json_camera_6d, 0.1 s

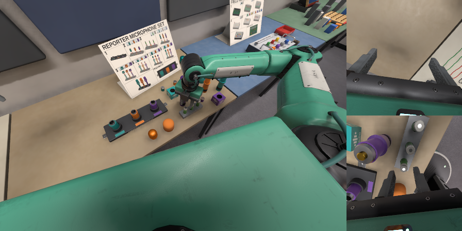R 66 -57 575, 1 50 86, 88 40 -24, 38. L -556 -12 319, 0 51 86, -58 70 -42, 110. Base. Camera 568, 0 -50 -86
{"right": {"position": [0.066, -0.057, 0.575], "rotation": [0.468, -0.765, 0.442, 0.884, 0.402, -0.239], "gripper": 0.038}, "left": {"position": [-0.556, -0.012, 0.319], "rotation": [0.815, 0.497, -0.298, -0.579, 0.699, -0.420], "gripper": 0.110}, "base": [0.000, 0.000, 0.000]}

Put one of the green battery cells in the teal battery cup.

{"right": {"position": [0.065, -0.052, 0.586], "rotation": [0.468, -0.761, 0.449, 0.884, 0.399, -0.244], "gripper": 0.038}, "left": {"position": [-0.556, -0.012, 0.319], "rotation": [0.815, 0.497, -0.297, -0.579, 0.699, -0.420], "gripper": 0.110}, "base": [0.000, 0.000, 0.000]}
